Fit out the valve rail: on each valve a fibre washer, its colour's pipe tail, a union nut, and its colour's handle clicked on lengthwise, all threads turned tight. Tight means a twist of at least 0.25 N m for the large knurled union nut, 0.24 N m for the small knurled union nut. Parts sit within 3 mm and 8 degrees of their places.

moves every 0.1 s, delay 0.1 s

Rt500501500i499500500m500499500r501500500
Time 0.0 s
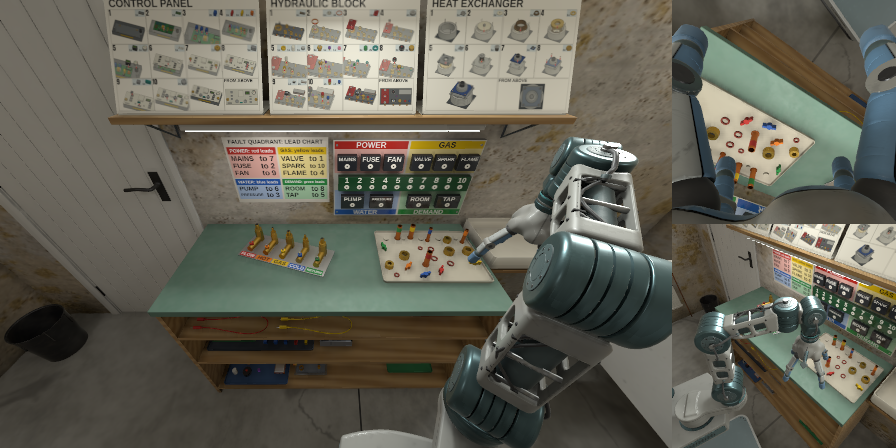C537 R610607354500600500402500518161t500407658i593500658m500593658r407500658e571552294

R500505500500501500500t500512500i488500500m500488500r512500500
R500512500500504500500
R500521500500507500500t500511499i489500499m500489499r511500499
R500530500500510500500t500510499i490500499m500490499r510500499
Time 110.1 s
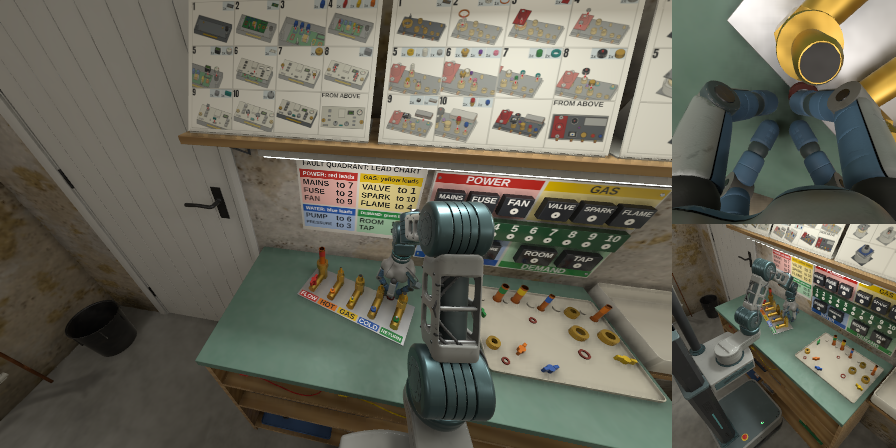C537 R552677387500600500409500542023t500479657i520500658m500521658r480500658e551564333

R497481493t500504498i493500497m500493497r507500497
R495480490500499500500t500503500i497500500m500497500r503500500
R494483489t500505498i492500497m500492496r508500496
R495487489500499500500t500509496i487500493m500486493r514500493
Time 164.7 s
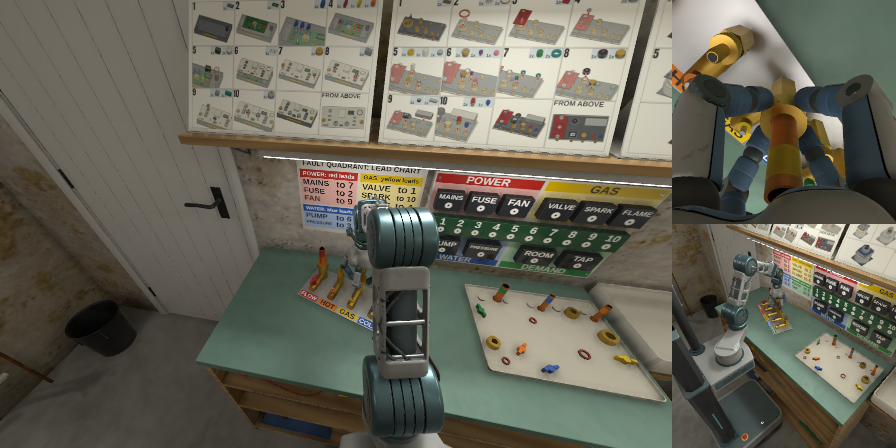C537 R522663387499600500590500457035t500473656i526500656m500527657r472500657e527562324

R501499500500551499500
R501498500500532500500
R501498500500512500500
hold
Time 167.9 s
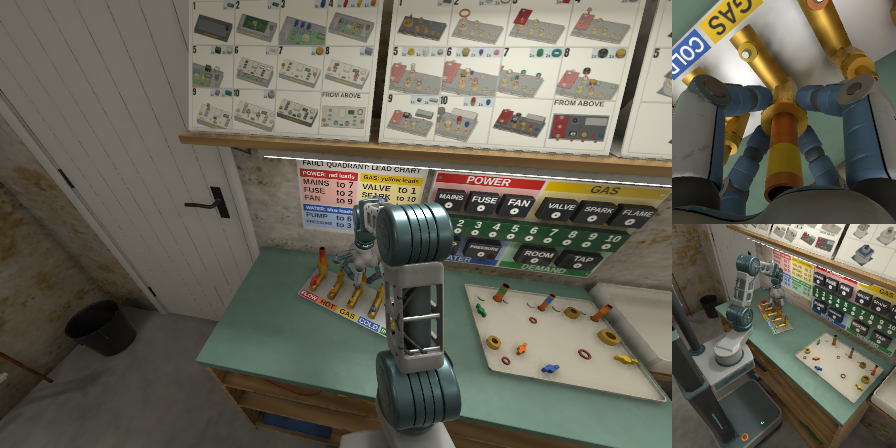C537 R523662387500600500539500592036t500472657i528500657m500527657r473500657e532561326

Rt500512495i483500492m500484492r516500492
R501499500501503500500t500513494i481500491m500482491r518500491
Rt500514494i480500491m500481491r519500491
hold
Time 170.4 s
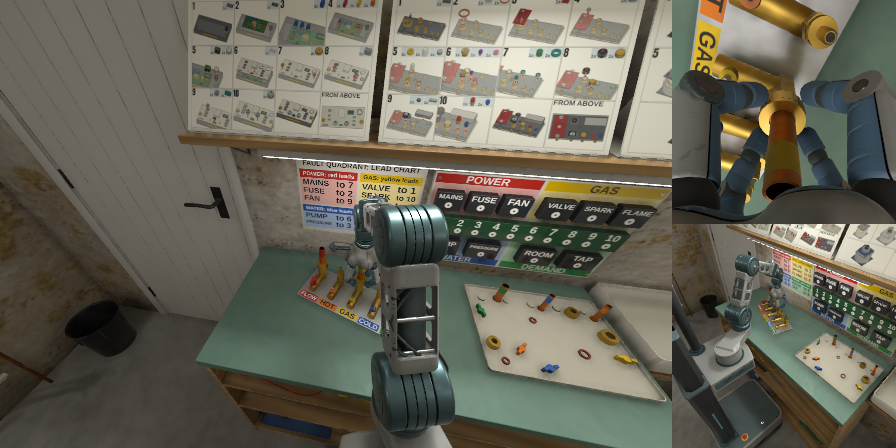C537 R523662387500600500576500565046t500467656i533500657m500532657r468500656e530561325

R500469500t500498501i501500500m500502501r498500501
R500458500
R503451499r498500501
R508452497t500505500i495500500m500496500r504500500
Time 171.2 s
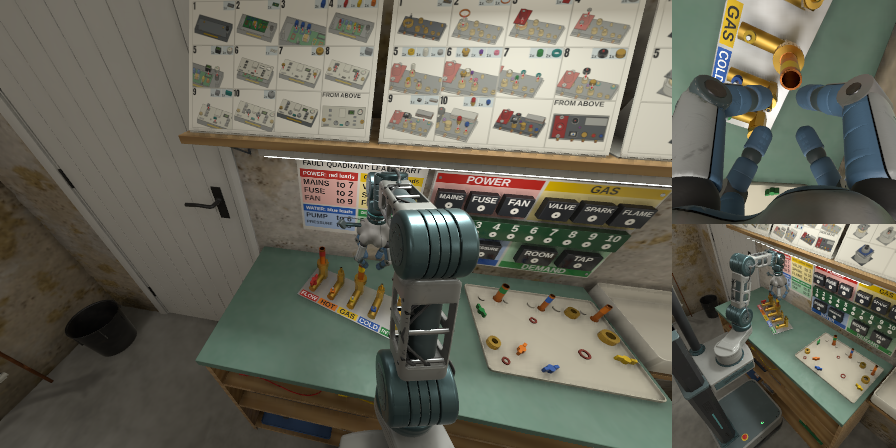C537 R532637384500600500576500565038t500473657i528500657m500530657r470500657e535555314

R551508483500502499500t500501500i499500500m500498500r502500500
R551508483t500504499i494500498m500494498r506500498
R551509482t500501500i499500500m500498500r502500500
R551509482500501500500t500505498i493500497m500493497r506500497
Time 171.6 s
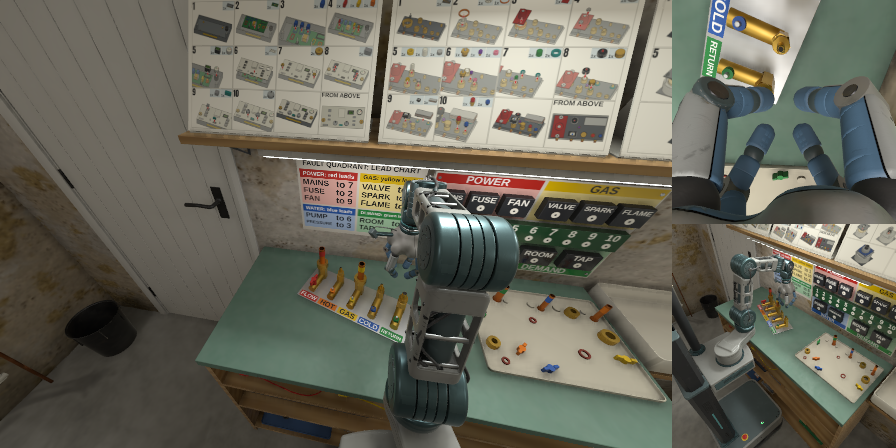C537 R554640377500600500577500563032t500475657i525500657m500526657r474500657e543554309

R551508482t500508496i487500494m500487494r512500494
R551508483499502500500t500499501i501500501m500501501r499500501
R551508483m500505503
R551509483
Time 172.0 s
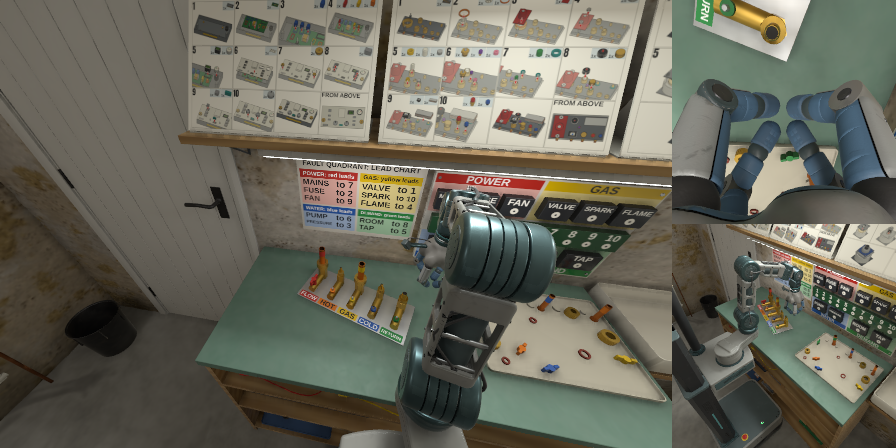C537 R575644370500600500578500562017t500481655i516500653m500516654r482500653e552553307

R551508482500501499500i504500502
R550508482500502499500
R550509483
R551509483500501500500
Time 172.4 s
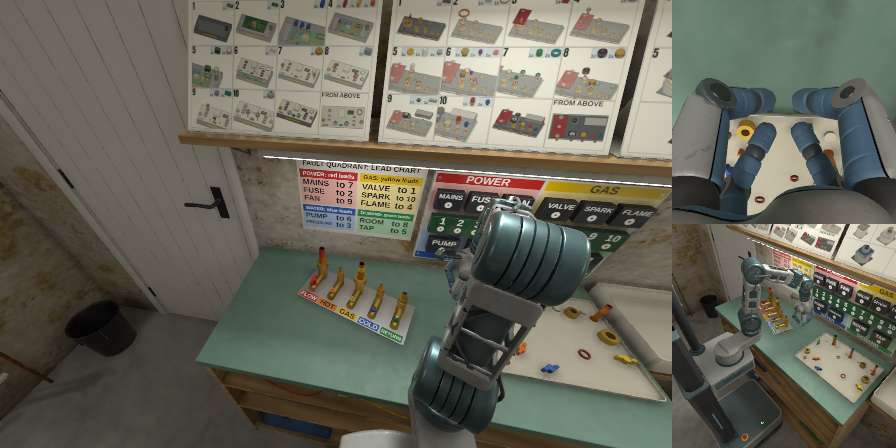C537 R597648363500600500580500561029t500476658i524500657m500524658r476500657e562554307

R551508482500501500500
R551508482
R550509483500502499500
R551509483
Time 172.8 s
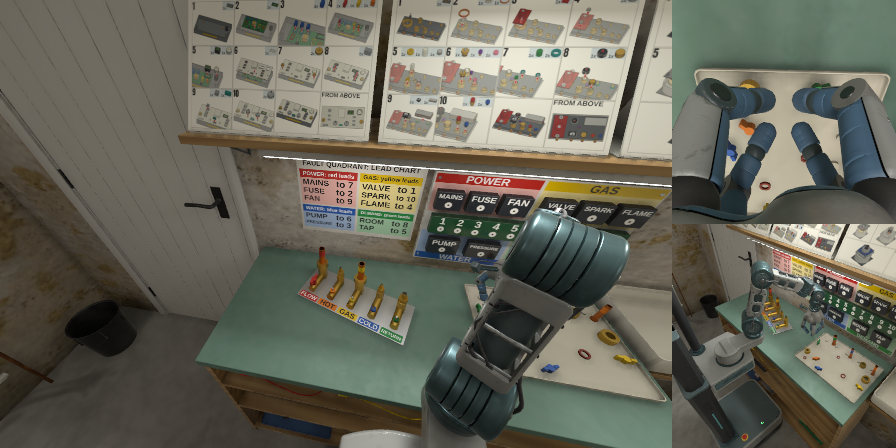C537 R619651355499600500580501560029t500476658i524500658m500524658r476500657e574555308

R551508482
R551508482500501500500
R550508483500502500500
R550509483
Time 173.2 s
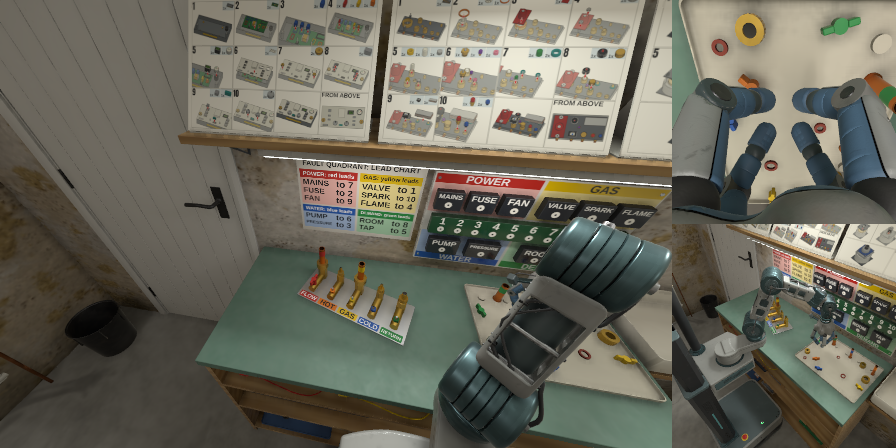C537 R640655348499600499581501558029t500476658i524500658m500524658r476500657e589559308

R551509483501501499500
R551509482501501499500
R551508482500501499500
R550508483500501499500
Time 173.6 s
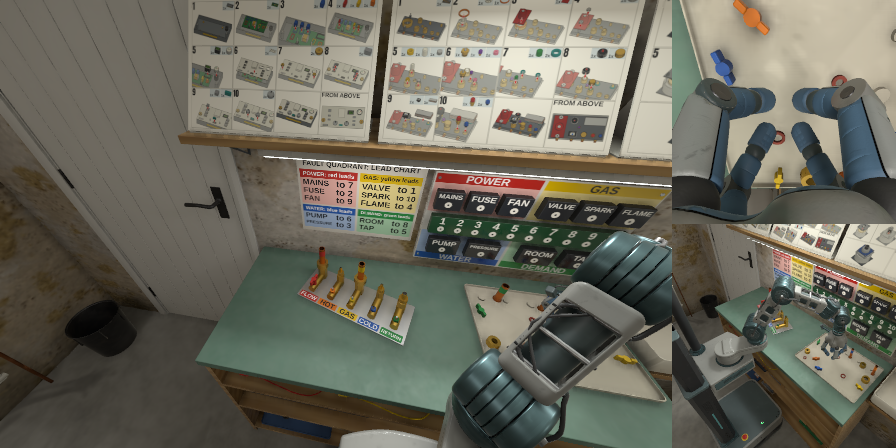C537 R662659341499600500583501557029t500476658i524500658m500524658r476500657e605565307

R550508483500502499500
R551509483
R551509483
R549509483501501499500
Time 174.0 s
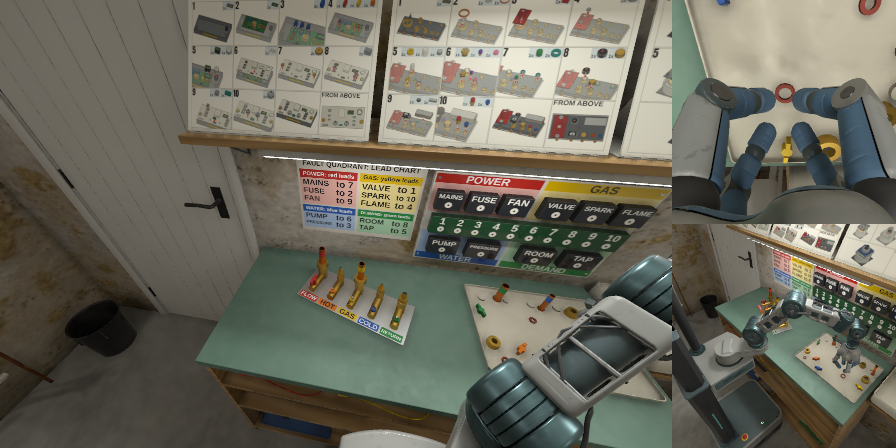C537 R683662334499600499584501555029t500476658i524500658m500524658r476500657e622575305

R544512485
R536515488500501499500
R521518493
R507517498
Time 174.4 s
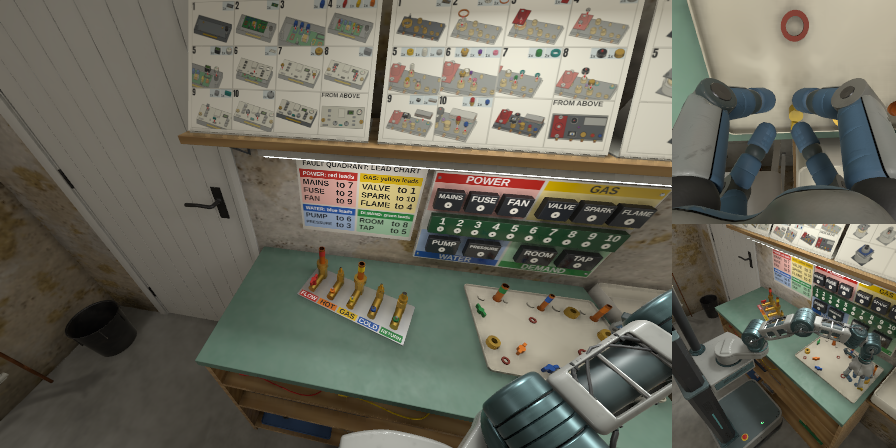C537 R702667328499600499584501554029t500476658i524500658m500524658r476500657e636590301

R500510501
hold
hold
R500500500
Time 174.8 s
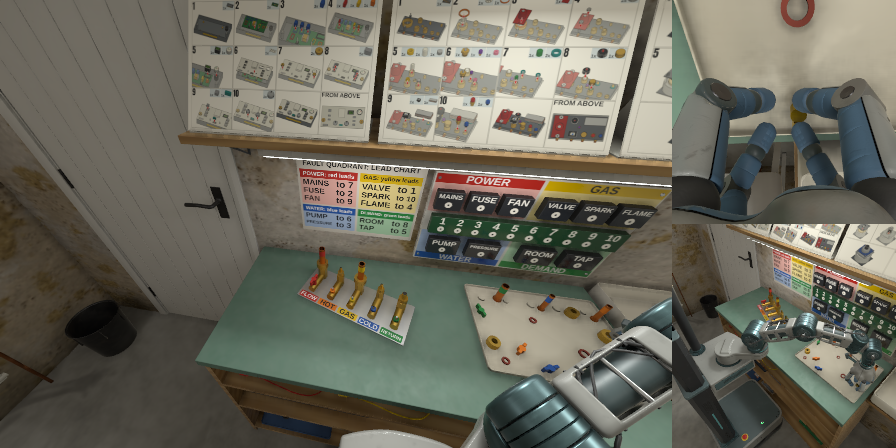C537 R704672327500600499584500554029t500476658i524500658m500524658r476500657e638593301

R500499500
R500494500
R498487501500501500500
R487484506500504500500
R476487511500506500500
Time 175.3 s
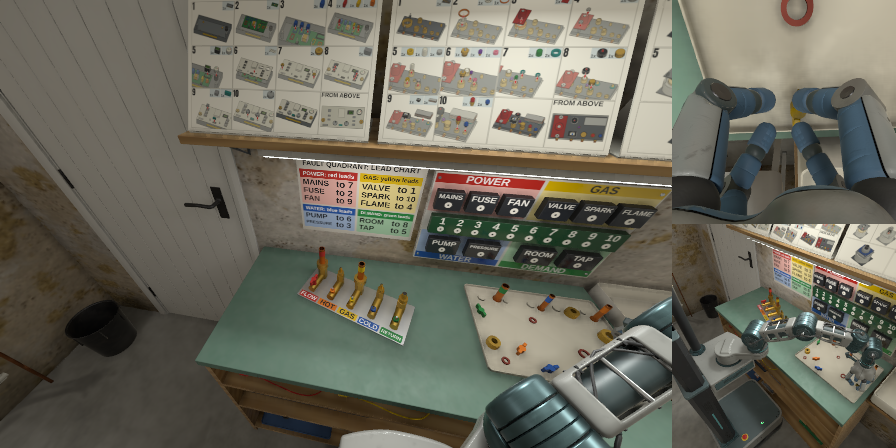C537 R704669327500600500585500553029t500476658i524500658m500524658r476500657e637591301

R470497514500508500500
R471508513500508500500
R481514509500505501500
R491513504500502501500
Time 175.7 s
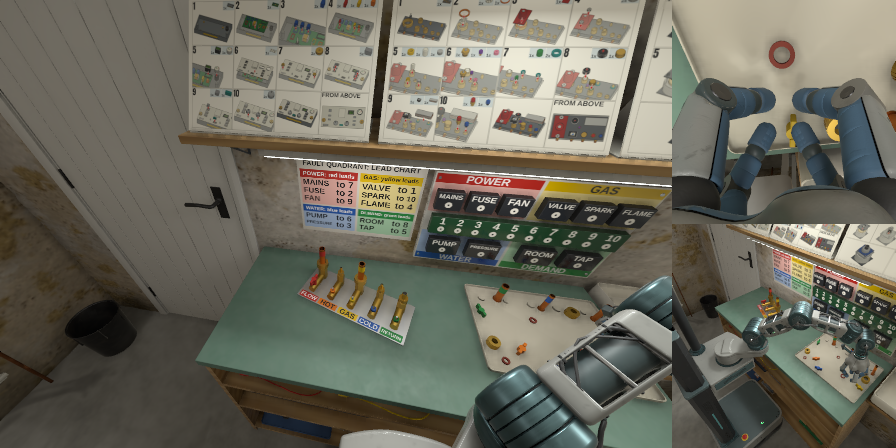C537 R693668332501600500590500544029t500476658i524500658m500524658r476500657e629582304

R498509500
hold
hold
hold
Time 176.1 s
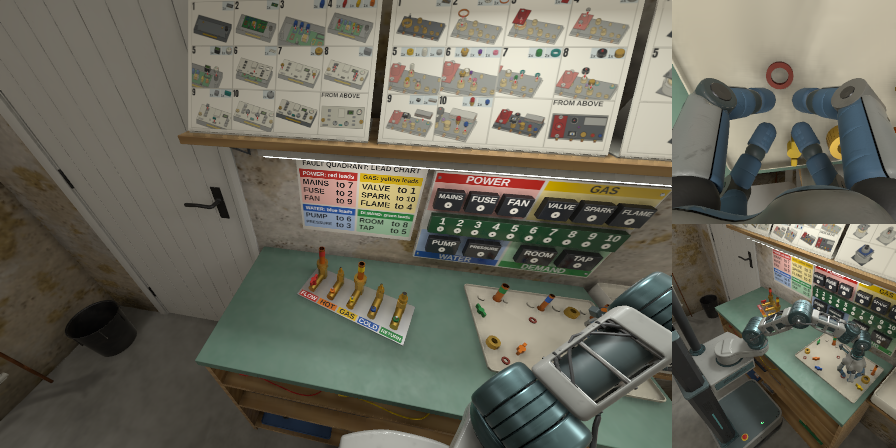C537 R690672333500600500591500542029t500476658i524500658m500524658r476500657e628582305

R500493500
R503486499
R516484497500495500500
R530488495500491500500
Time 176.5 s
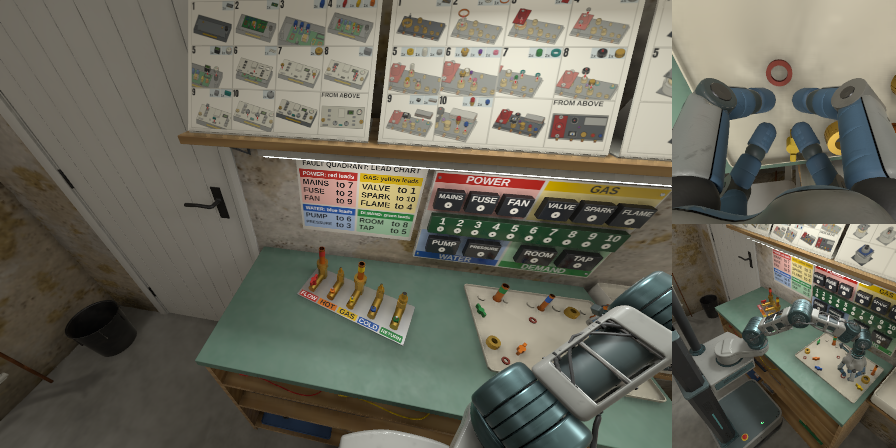C537 R691669333500600500590500543029t500476658i524500658m500524658r476500657e628582305

R539499493500489500500
R537508493500488500500
R524514495500492500500
R511516498
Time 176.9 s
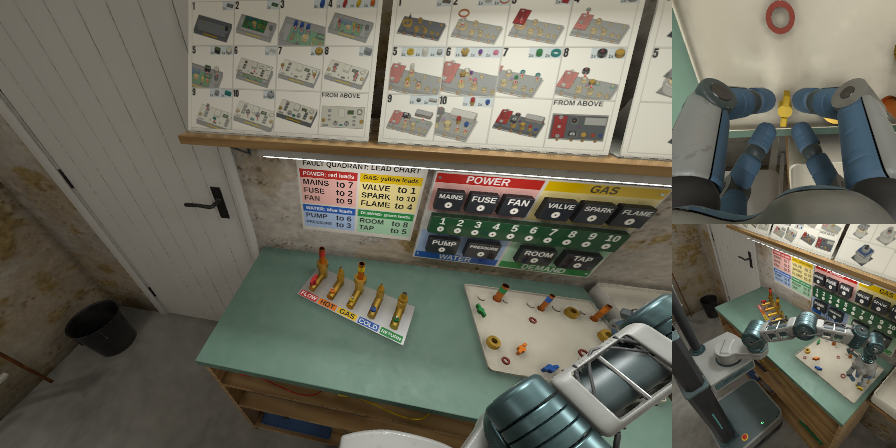C537 R705667331500600500583501555029t500476658i524500658m500524658r476500657e639595302

R503510501501499499500
hold
hold
hold
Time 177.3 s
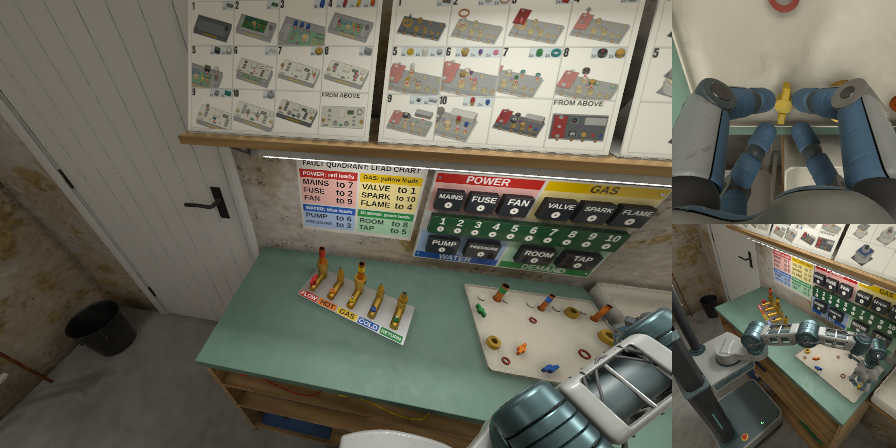C537 R707672330500600500581500558029t500476658i524500658m500524658r476500657e641601301

R500500500t500501500i499500500m500499500
Rt500504498i494500497m500493497r505500498
R500501500t500502500i498500500m500498500r502500500
R500501500t500505498i493500497m500493497r507500497
R500501500t500508497i488500495m500488495r512500495
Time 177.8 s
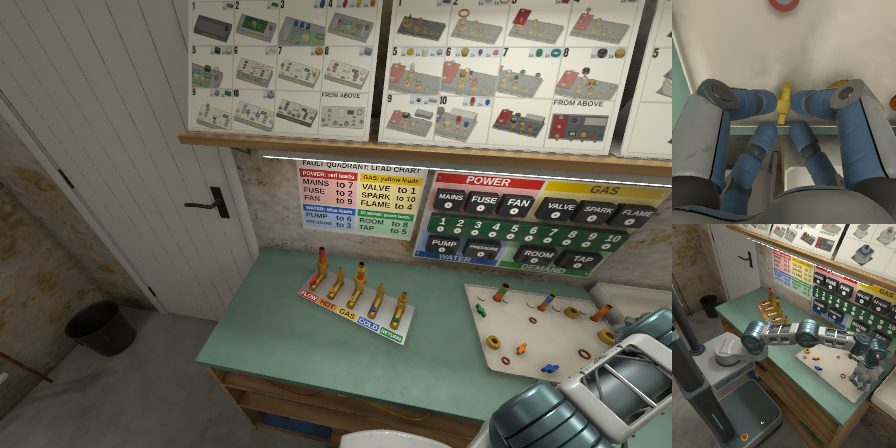C537 R707672330500600500581500558023t500479657i521500656m500520656r478500656e641600301

R500501499t500499501i502500501m500502501r499500501
Rt500496502
R500502500
R500505500
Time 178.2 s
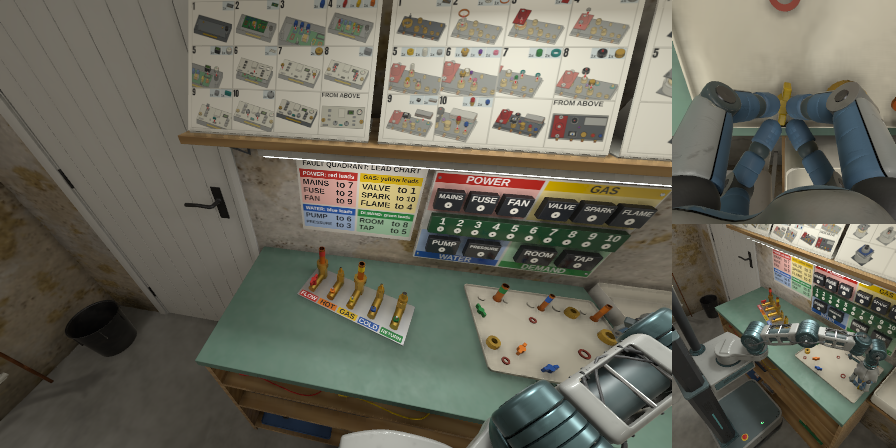C537 R707672330500600500581500558016t500482656i516500655m500516655r483500655e641600301

R500509500
R500511500
R500511500
R500507500
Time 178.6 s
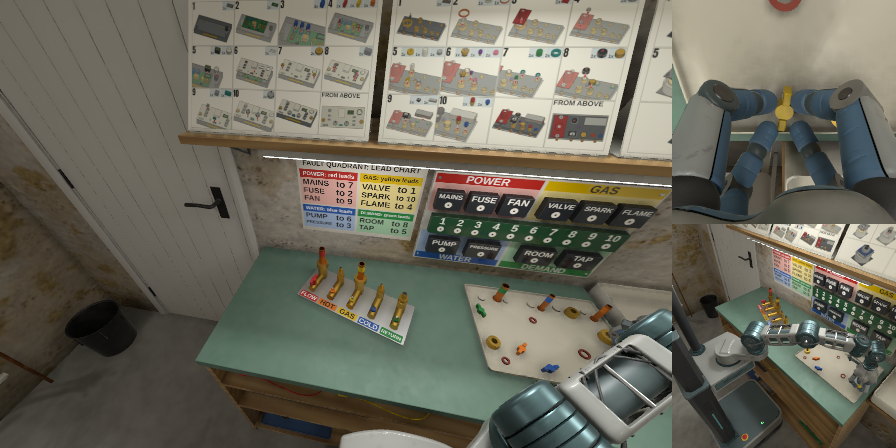C537 R707675330500600500581500558025t500478657i522500657m500522657r478500657e642602301

hold
hold
Rt500505500i495500500m500495500r504500500
R500500500
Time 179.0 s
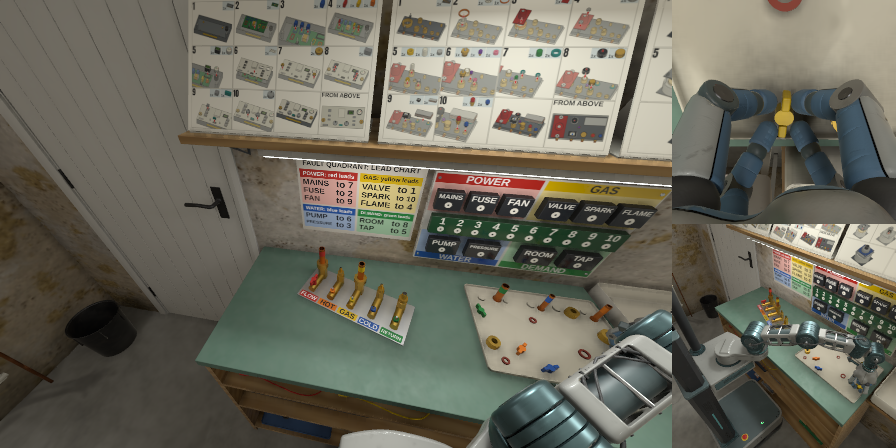C537 R707677330500600500581500558025t500478657i522500657m500522657r478500657e642602302

Rt500505500m500495500r504500500
Rt500505500i495500500m500495500r504500500
Rt500500499i500500499m500499500r504500500
Rt500503498i496500498m500496498r503500498
Rt500509495i488500493m500487493r511500494
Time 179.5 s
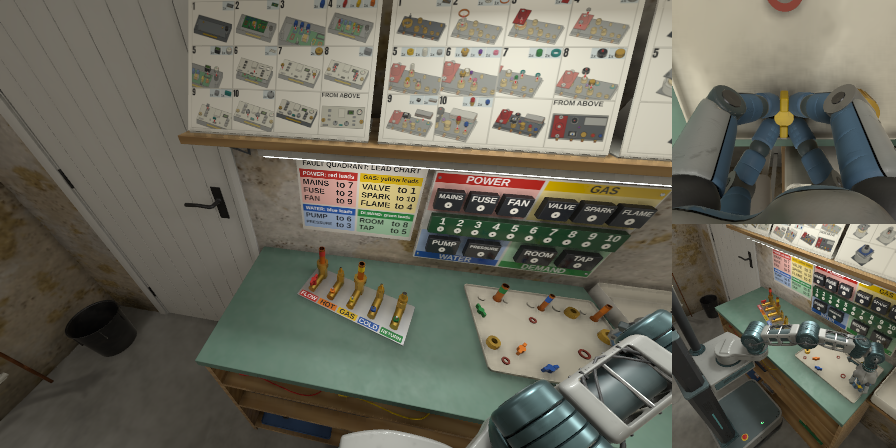C537 R707677330500600500581500558016t500483658i518500658m500517658r482500658e642602302

Rt500514493i480500489m500479488r518500489
Rt500515492i478500488m500477487r521500488
hold
Rr519500489
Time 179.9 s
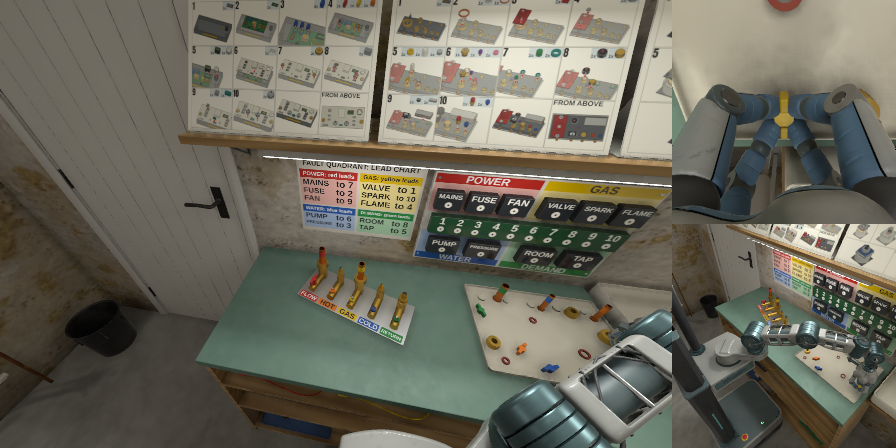C537 R707677330500600500581500558013t500484657i516500656m500516657r484500656e642602302

hold
hold
R500492500
R497484501
R482480504500497500500
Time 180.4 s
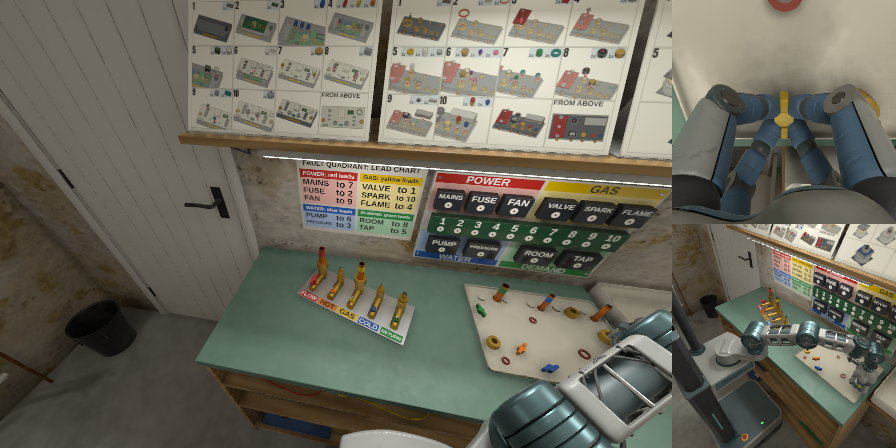C537 R707676330500600500581500558012t500484657i516500656m500516657r484500656e642602301

R465482508499494500500
R452485512499491500500
R448488512499490500500
R446490512500490501500
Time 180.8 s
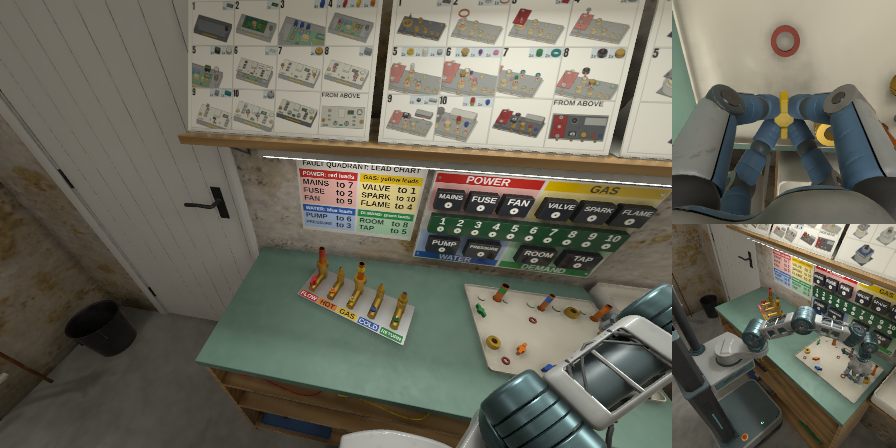C537 R695669333501600500577499564012t500484657i516500656m500516657r484500656e632585304

R445490512500490501500
R445490512499490501500
R445491513499490501500
R446491513499490501500e460479506
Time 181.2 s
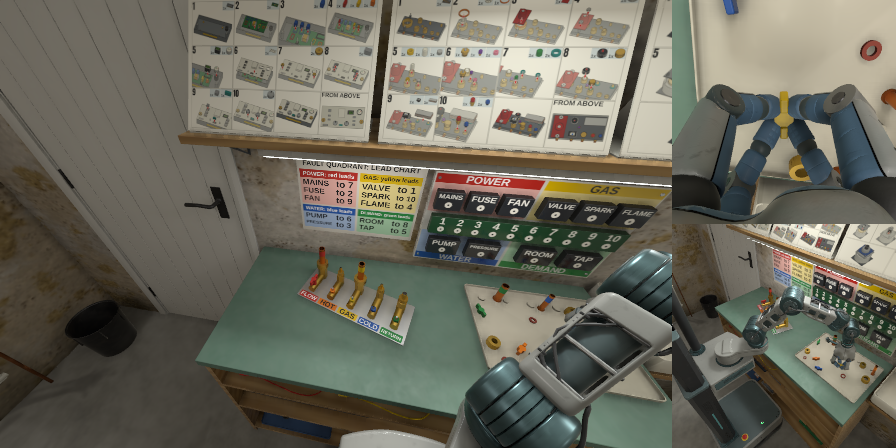C537 R672665338501600501566499575012t500484657i516500656m500516657r484500656e614569306

R446490513499490501500e460482505
R446490513499490501500e460483502
R446491512500490501500e461485500
R446491512500490501500
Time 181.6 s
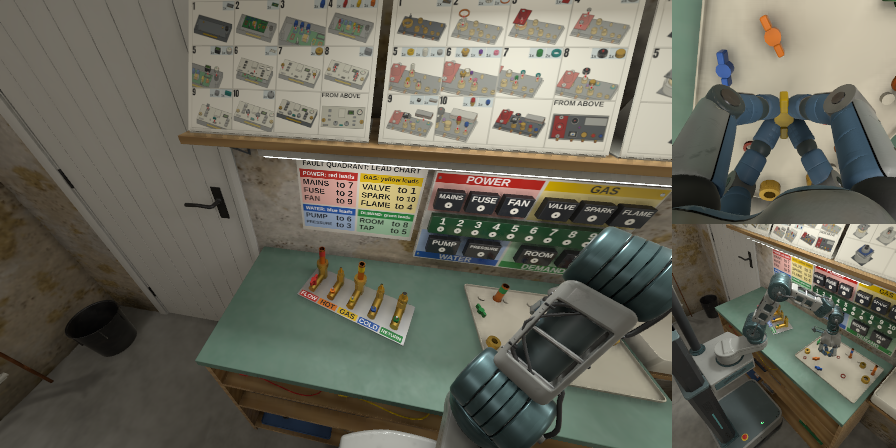C537 R650661343501600500555499584012t500484657i516500656m500516657r484500656e597561307

R446490513499490501500
R446490513499490501500
R446490513500490501500
R446491513500490501500
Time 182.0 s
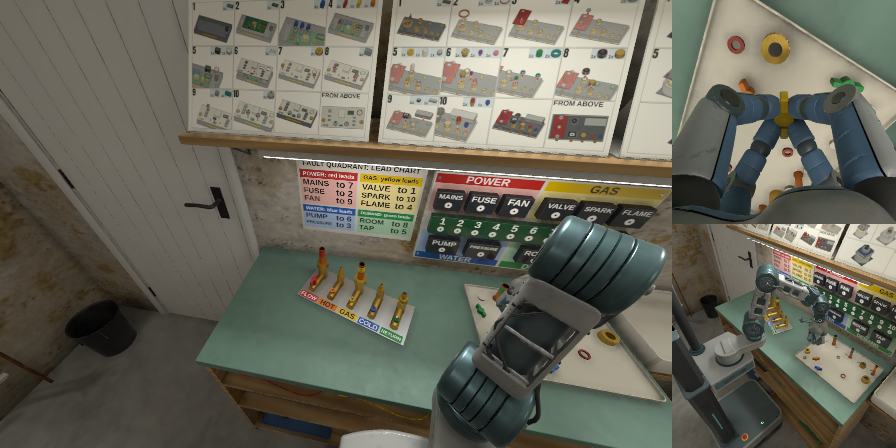C537 R627657348501600500542500591012t500484657i516500656m500516657r484500656e580556306

R446491513499490501500
R447490513499490501500
R447490513500489501500
R446491512500490500500
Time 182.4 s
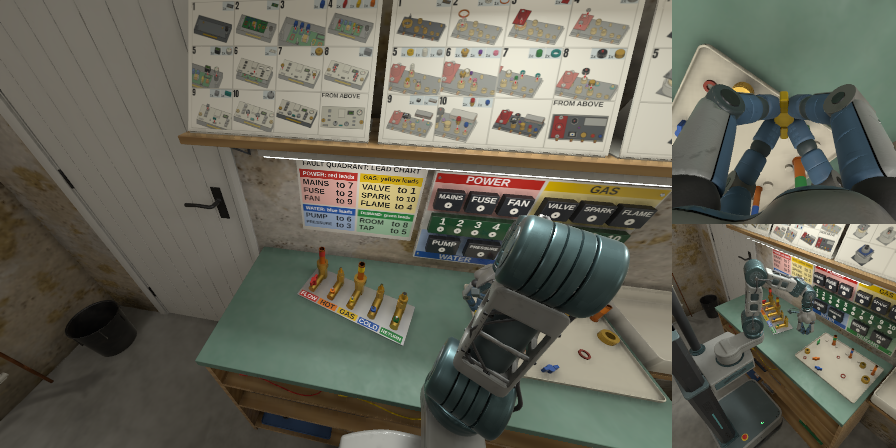C537 R604653354500600500528500596012t500484657i516500656m500516657r484500656e566553303

R446491513500490500500
R446490513500490501500
R447490512500490501500t500513493m500478486
R447491512500490501500
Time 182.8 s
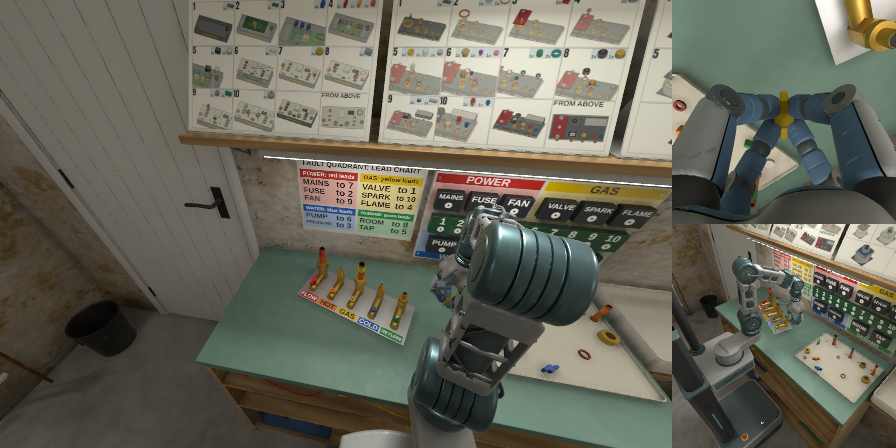C537 R581649359501600500513500599012t500484657i516500656m500516657r484500656e554552299

R446491513500490500500
R446490513500489500500
R447490513500490501500
R447491513500490501500
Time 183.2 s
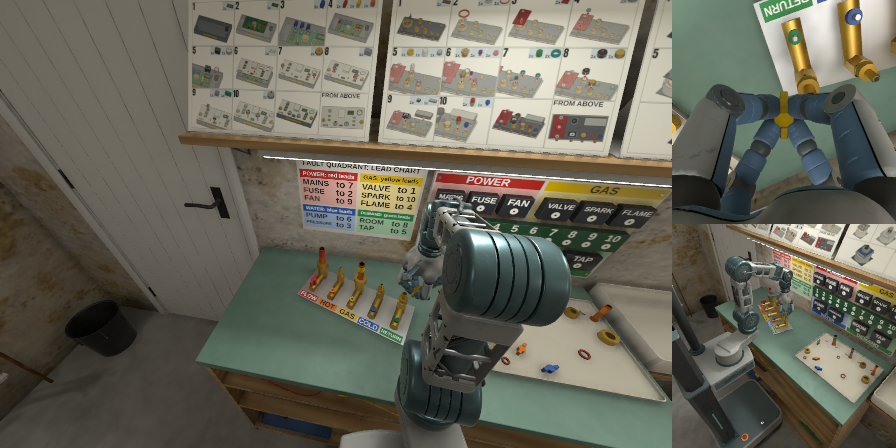C537 R558645364501600500498500600012t500484657i516500656m500515657r484500656e546552298

R446492513500490500500
R446495513500490500500
R447501512500490501500
R451514512500490501500
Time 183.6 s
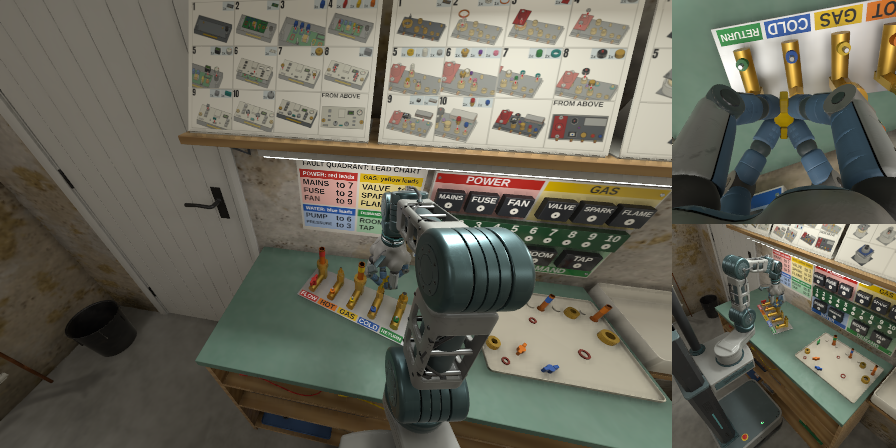C537 R538642368501600500486500599012t500484657i516500656m500515657r484500656e539552301

R457527510500491501500
R470538507500494500500
R483542504501497500500
R493536502501499501500
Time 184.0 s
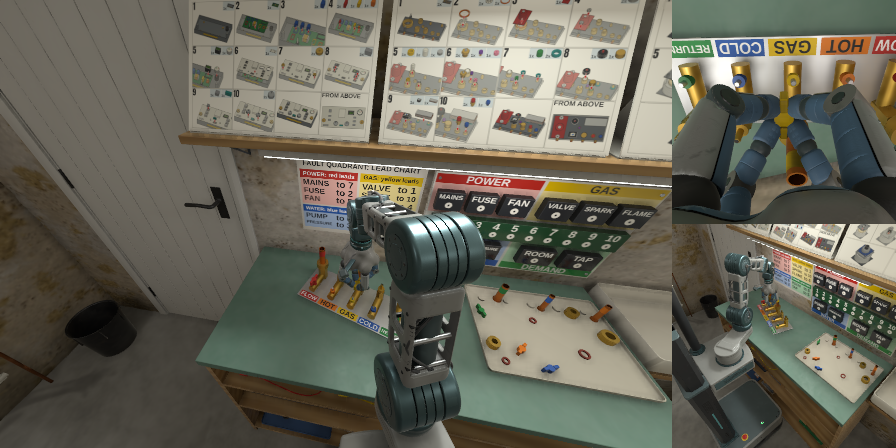C537 R517651373501600499472501596012t500484657i516500656m500515657r484500656e532555310

R498525501
R501512500
hold
hold
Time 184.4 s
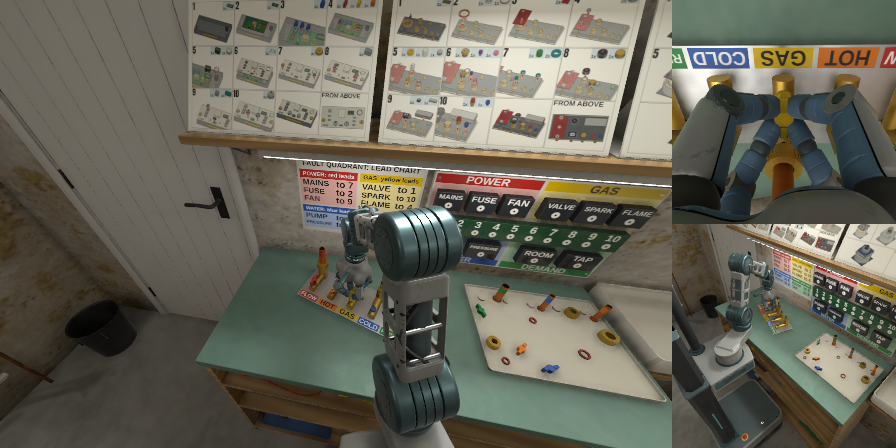C537 R515663373500600500471500596012t500484657i516500656m500515657r484500656e529557316

hold
hold
R500505500
R500510500
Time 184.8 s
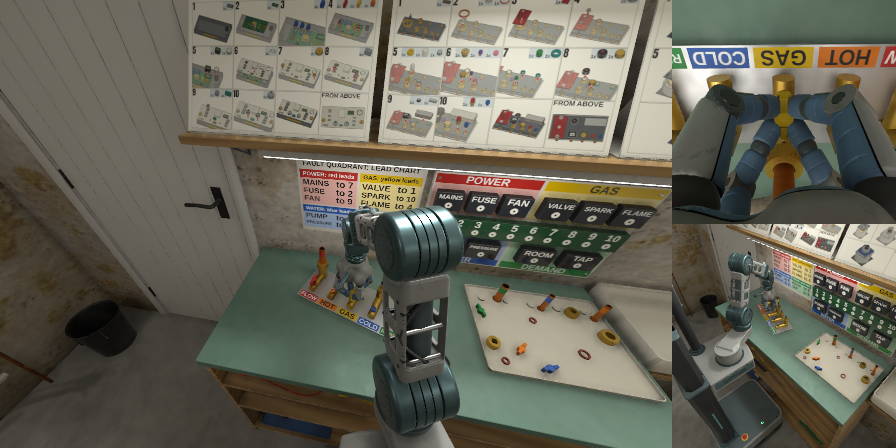C537 R515663374500600500471500596012t500484657i516500656m500515657r484500656e529557316

R500511500
R501510500
R501506499
hold
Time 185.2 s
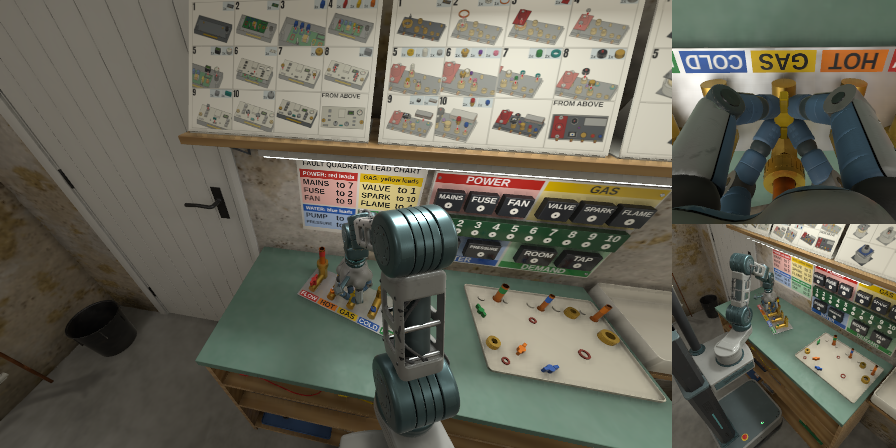C537 R515667374500600500471500596012t500484657i516500656m500515657r484500656e529558318

hold
R500503500
R500506500
R500508500
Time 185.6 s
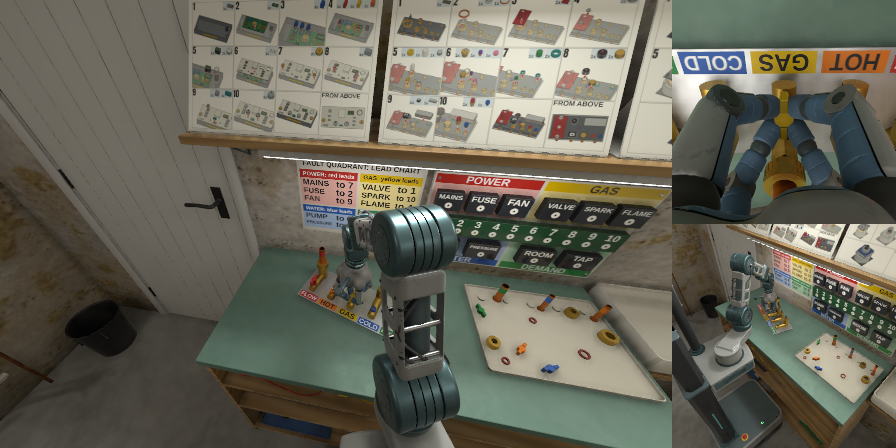C537 R515668373500600500471500596012t500484656i516500656m500515657r484500656e529558319

R500510500
R500507500
R500503500t500514493m500479488r519500489
R500500500
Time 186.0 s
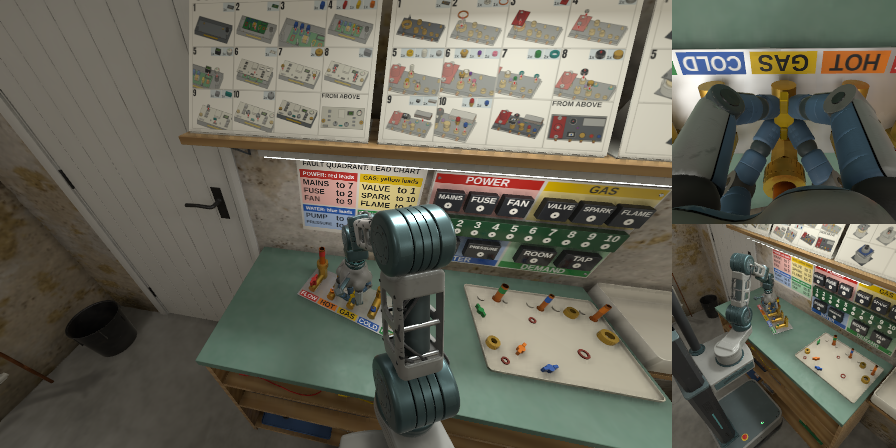C537 R515668374500600500471500596012t500485656i516500656m500515656r484500656e529558319

R500497500
R500497500
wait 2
R500499500
R500500500t500511494i484500491m500483491r515500492
Rt500504498i494500497m500494497r505500497
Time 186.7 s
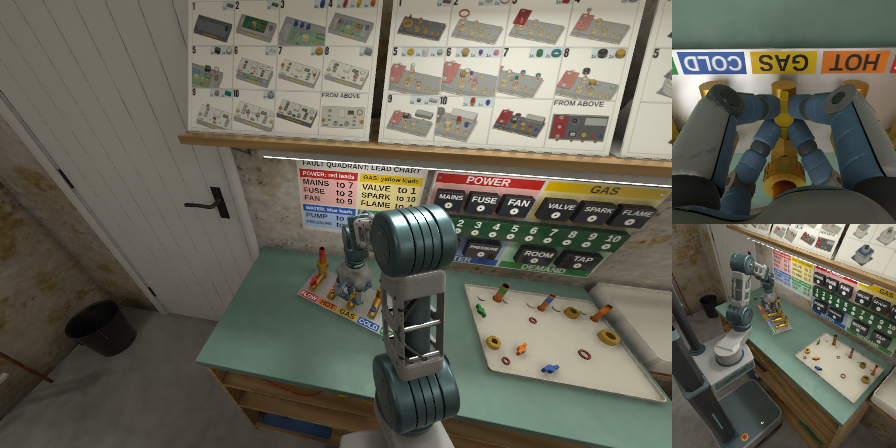C537 R515668373500600500471500596012t500484657i516500656m500516656r484500656e529558318

Rt500499500i501500500m500501500r499500500
Rt500497500i503500500m500503500r497500500
Rt500495500i505500500m500505500r495500500
Rt500493500i507500500m500507500r493500500
Rr493500501
Rr497500501
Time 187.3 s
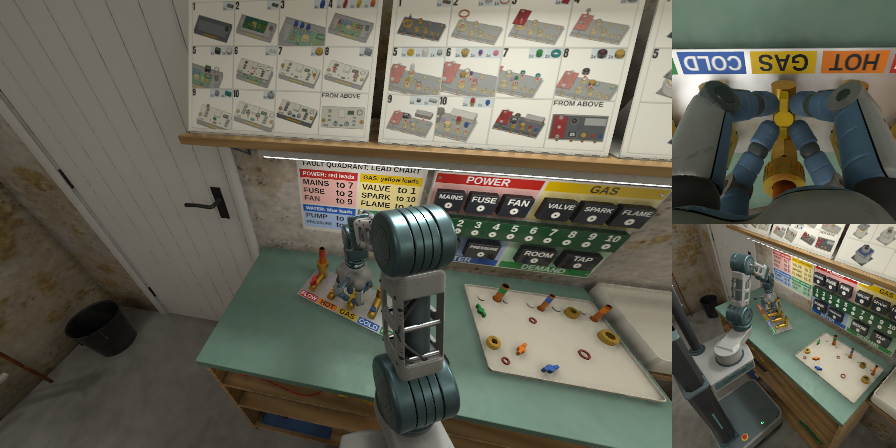C537 R515668373500600500471500596023t500479657i521500657m500521657r479500656e529558319

Rr499500501
hold
hold
R500493500
R500483500
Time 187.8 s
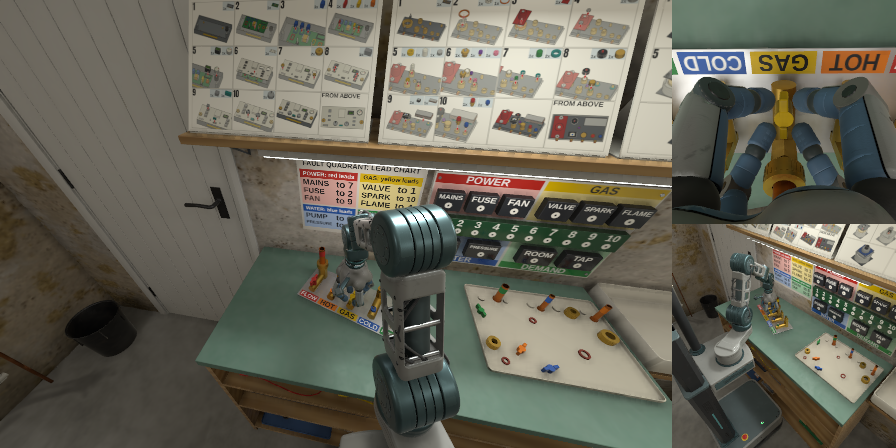C537 R515668373500600500471500596030t500475657i525500657m500525657r475500657e529558319

R501470500
R502460500t500505500i495500500m500495500r506500500
R507453499t500511501i489500501m500489501r511500500
R515454498t500504500i497500500m500496500r503500499
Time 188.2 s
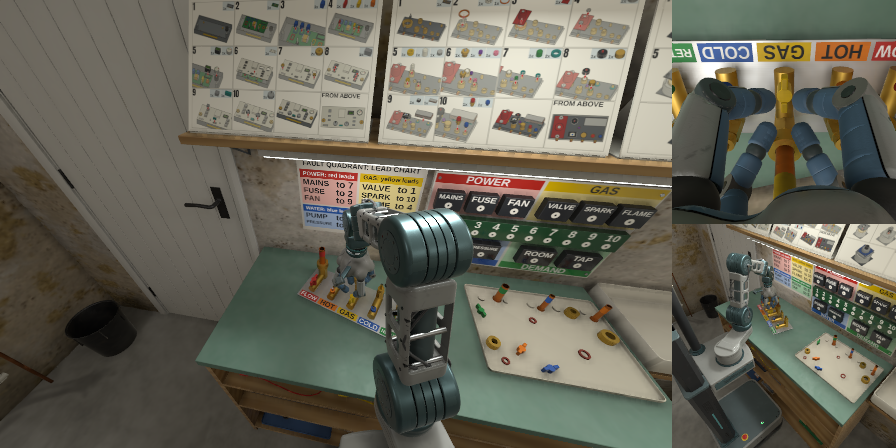C537 R516654373500600500471499596026t500478657i523500657m500523657r478500658e531555312

R531468497t500504498i493500497m500493497r508500497
R545486497t500503500i496500500m500496500r504500500
R553499496t500506498i492500497m500492497r507500497
R554505495t500510496i486500494m500486494r513500494
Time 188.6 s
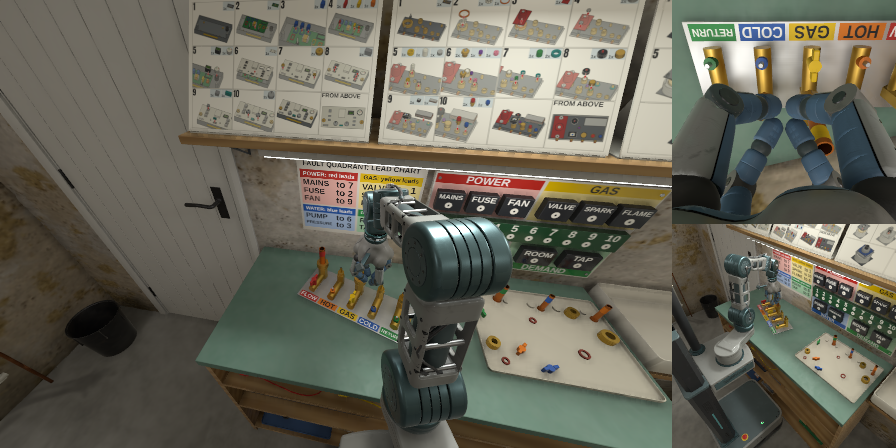C537 R530643372500600501471499596012t500485657i515500656m500515656r486500656e537553305

R553507494t500501501i500500501m500500501r500500501e516500498
R553508495500501499500t500499500i500500501m500499500r500500501
R553508495t500499500
R554508494t500501499i498500499m500498499
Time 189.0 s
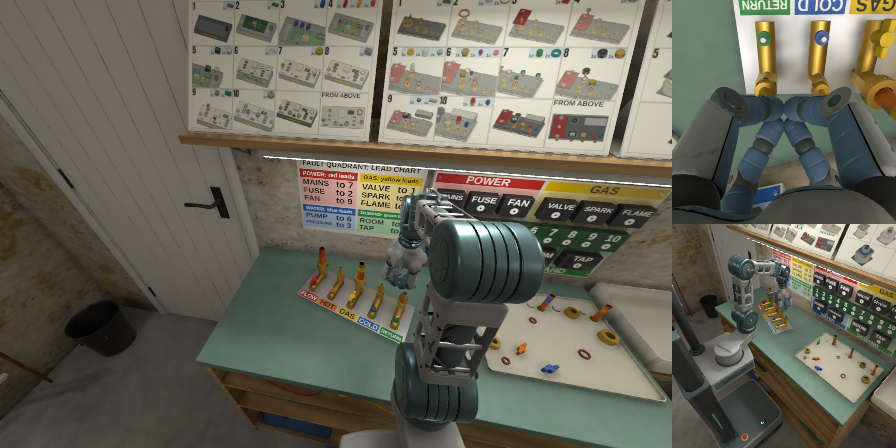C537 R552646370500600500471500596007t500487656i513500656m500513656r488500656e545553304

R554507495500501500500t500506497i491500495m500491495r509500495
R552507495t500511495i484500491m500483491r516500491
R553507495m500484491
R553507495500501499500t500503499i495500497m500494497r505500497
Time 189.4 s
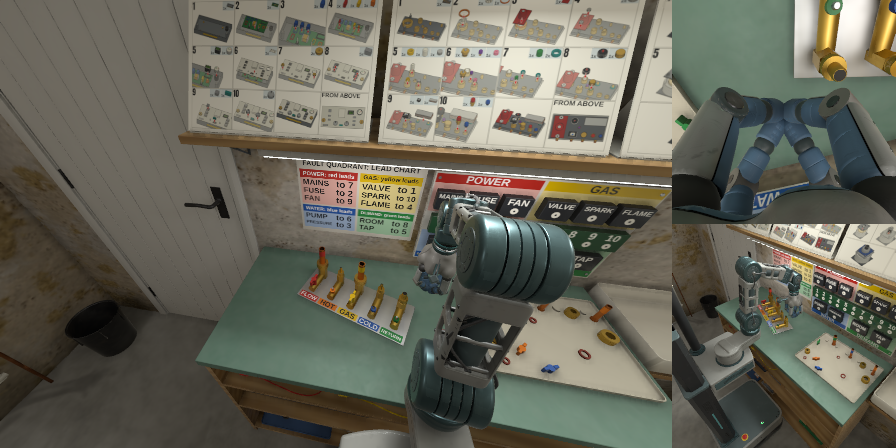C537 R575649368500600500472500596002t500489655i510500655m500510655r490500655e554553305

R553507495t500499501i501500500m500499500r499500500
R553508495t500495502i505500502m500504502r495500502
R553508495500501500500t500499501i499500500m500499500r501500500
R553507495t500500499
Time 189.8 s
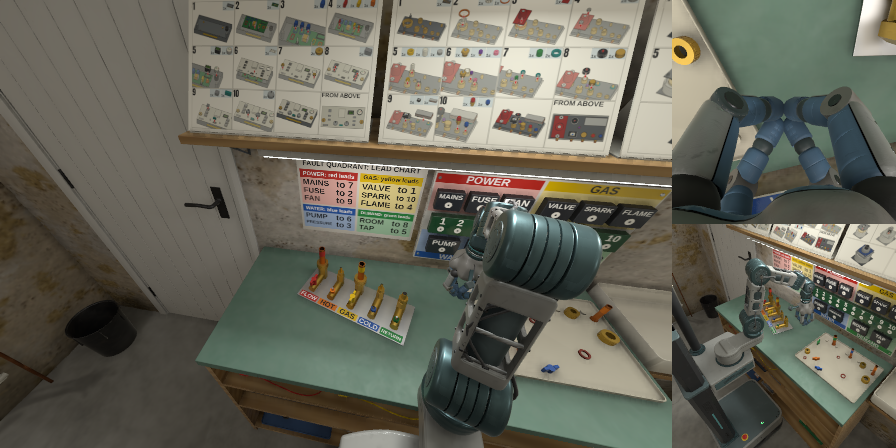C537 R597652367500600500473500596007t500486657i513500656m500513657r487500656e566554309

R553507495t500506497i491500496m500491495r509500496
R553507495t500509495i486500492m500486492r514500492
R553508495t500506497i490500495m500490494r510500495
R553508495500501499500t500500501i499500500m500499500r501500500
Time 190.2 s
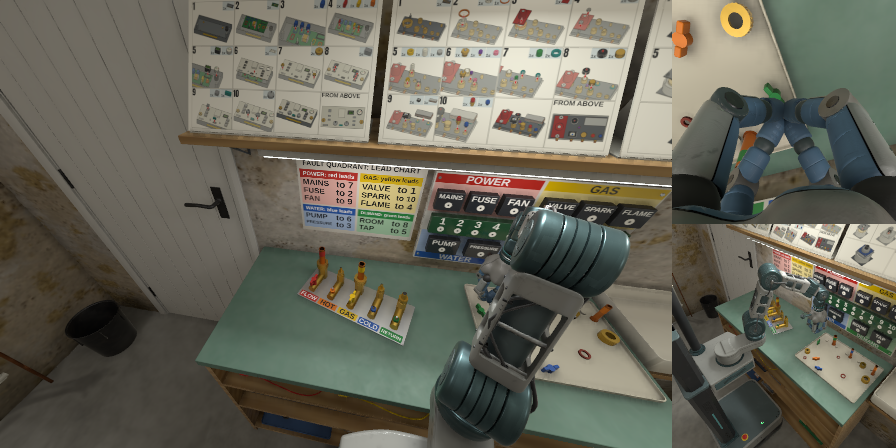C537 R620655365499600500474500596003t500489655i510500655m500511656r490500655e579558313

R553507495t500499501i501500500r499500500
R553507495i500500499m500499499r500500499
R553508494501501499500t500499501i503500501m500502501r498500501
R552509494i501500501
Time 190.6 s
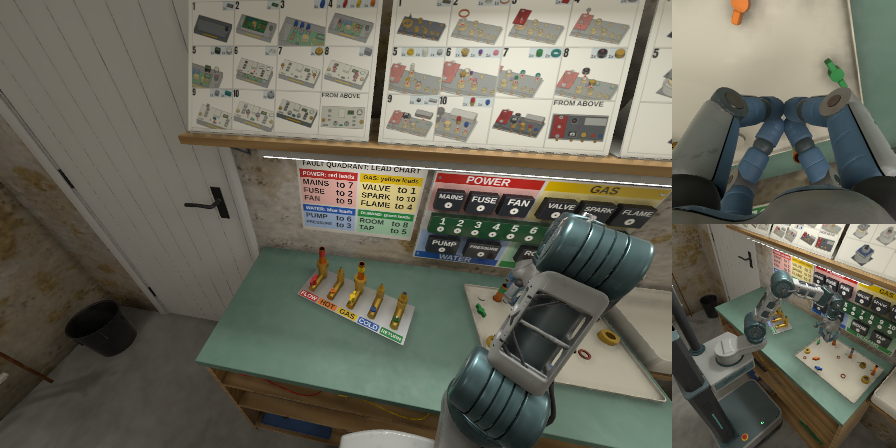C537 R643658363500600499474501597006t500487657i512500656m500512656r488500656e594563316

R548512496
R541515497i500500501
R525517498
R510516499
